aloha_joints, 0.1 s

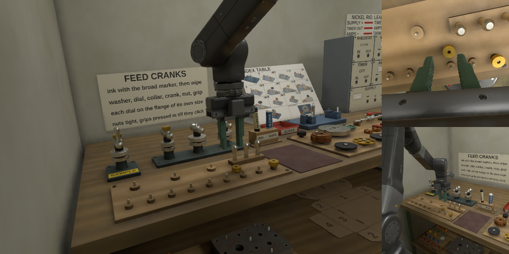R joints -23 37 88 0 55 28, 532 131 945, 0 0 -100, -8 -100 0, 33. Torso joints 466. Camera 19 415 1129, 92 -32 -22, -35 -93 -8
[-0.402, 0.650, 1.539, 0.005, 0.952, 0.480, 0.30, 0.466]

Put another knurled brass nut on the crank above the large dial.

[-0.399, 0.661, 1.582, 0.001, 0.900, 0.381, 0.30, 0.466]
